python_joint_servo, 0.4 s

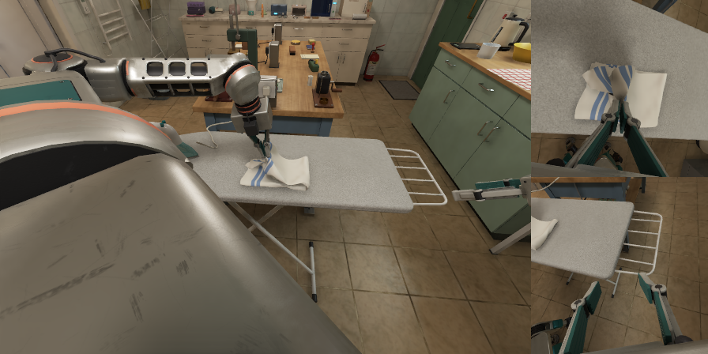R joints 82 11 -81 53 -97 67 -54, 740 26 1009, 22 61 -77, 94 -34 0, 72. L joints 77 90 -80 120 -126 86 53, 465 508 985, 30 0 -95, 68 -70 21, 3. Torso joints 339. Camera 93 63 1430, 46 55 -69, 77 -64 0
right.servo_j([1.431, 0.198, -1.414, 0.926, -1.691, 1.168, -0.937])
right.gripper.move(0.072)
left.servo_j([1.343, 1.567, -1.402, 2.101, -2.197, 1.499, 0.917])
left.gripper.move(0.003)
torso.move(0.339)

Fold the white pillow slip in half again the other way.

right.servo_j([1.425, 0.197, -1.404, 0.925, -1.702, 1.172, -0.939])
left.servo_j([1.594, 1.269, -1.474, 2.077, -2.482, 1.937, 0.945])
left.gripper.move(0.000)
